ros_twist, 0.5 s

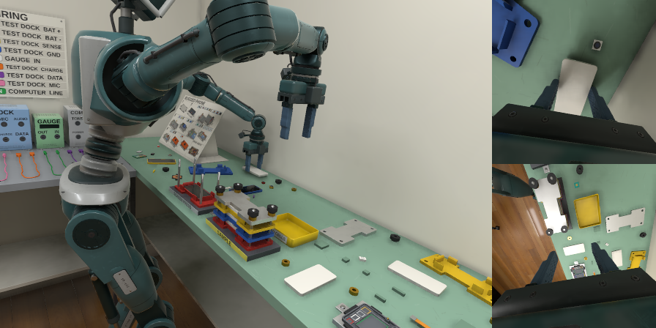R 402 -309 1132, 0 1 -100, 97 25 0, 65. L 572 267 844, 0 0 -100, 96 29 0, 56. Base. Camera -4 -953 1269, 39 88 -29, 92 -37 11

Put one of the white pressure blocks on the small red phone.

right_twist: {linear: {x: 0.000, y: 0.000, z: 0.000}, angular: {x: 0.00, y: 0.00, z: 0.00}}
right_gripper: {position: 0.065}
left_twist: {linear: {x: -0.096, y: -0.082, z: 0.118}, angular: {x: 0.00, y: 0.01, z: -0.99}}
left_gripper: {position: 0.046}
cmd_vel: {linear: {x: 0.000, y: 0.000}, angular: {z: 0.000}}
